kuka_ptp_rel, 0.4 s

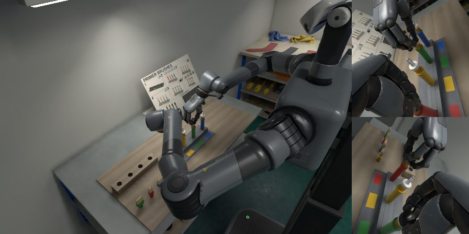R joints 51 55 -63 121 62 -53 12, 499 -13 155, 0 -1 -100, 45 89 -1, 17, tips 11 28 123, 25 61 124, 6 61 125, -13 41 58. L joints 41 71 -50 119 89 -52 -23, 511 144 152, 0 0 -100, -32 95 0, 0, tips 22 -39 121, 24 -47 120, 6 -64 124, -13 -40 61. Torso joints 750. Camera 38 711 875, 48 -61 -63, -81 -58 -6

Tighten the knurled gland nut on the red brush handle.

R: PTP_REL {A1 -4.21, A2 -2.80, A3 0.38, A4 2.67, A5 -17.87, A6 -7.99, A7 24.36}
R: GRIP(1.6)
R: SET_thumb({thumb_x 2.6, thumb_y 0.6, thumb_z -0.5})
R: SET_ring({ring_x -0.1, ring_y 1.1, ring_z -1.0})
L: PTP_REL {A1 3.31, A2 -5.41, A3 1.62, A4 -8.80, A5 12.13, A6 -12.17, A7 -24.36}
L: SET_thumb({thumb_x 2.3, thumb_y -6.6, thumb_z -4.0})
L: SET_index({index_x -1.0, index_y 6.3, index_z -2.4})
L: SET_middle({middle_x 0.0, middle_y -1.3, middle_z 2.3})
L: SET_ring({ring_x -0.1, ring_y -1.0, ring_z -2.8})
